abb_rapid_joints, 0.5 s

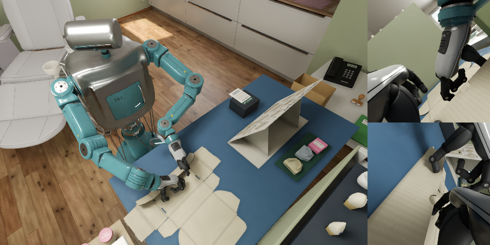R joints 72 7 -33 47 61 -69 -78, 691 -91 8, 39 -3 -92, 7 100 0, 39, tips 14 10 114, 15 84 115, 6 43 75. L joints 83 16 -91 89 1 -66 88, 655 -7 55, 57 -8 -82, -81 11 -58, 38, tips 15 -11 113, 15 -83 115, 6 -44 74. Torso joints 257. Base. Camera 1004 -224 898, -52 36 -77, 62 78 -6
T_ROB_R: MoveAbsJ [71.9,7.4,-33.0,47.3,60.7,-69.3,-77.7], vmax, fine, tool0;
T_ROB_R: g_MoveTo 39.2;
T_ROB_R: Set_thumb [13.6,9.7,114.4];
T_ROB_R: Set_index [14.9,84.4,115.0];
T_ROB_R: Set_middle [6.0,43.4,74.5];
T_ROB_L: MoveAbsJ [82.7,15.6,-91.0,89.1,0.8,-65.7,88.3], vmax, fine, tool0;
T_ROB_L: g_MoveTo 38.0;
T_ROB_L: Set_thumb [14.8,-10.6,113.0];
T_ROB_L: Set_index [14.9,-83.5,115.2];
T_ROB_L: Set_middle [5.8,-43.7,74.3];
Set_torso [257.2];
Set_base [0.0,0.0,0.0];

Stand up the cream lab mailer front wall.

T_ROB_R: MoveAbsJ [72.6,5.9,-33.8,41.8,60.6,-68.7,-80.6], vmax, fine, tool0;
T_ROB_R: g_MoveTo 35.5;
T_ROB_R: Set_thumb [17.7,11.8,114.3];
T_ROB_R: Set_index [19.8,80.6,117.0];
T_ROB_R: Set_middle [6.1,43.2,74.6];
T_ROB_L: MoveAbsJ [80.7,14.4,-91.5,83.6,-2.5,-61.9,90.0], vmax, fine, tool0;
T_ROB_L: g_MoveTo 36.0;
T_ROB_L: Set_thumb [15.2,-13.4,115.3];
T_ROB_L: Set_index [14.6,-83.5,115.0];
T_ROB_L: Set_middle [5.8,-43.7,74.2];
Set_torso [255.4];
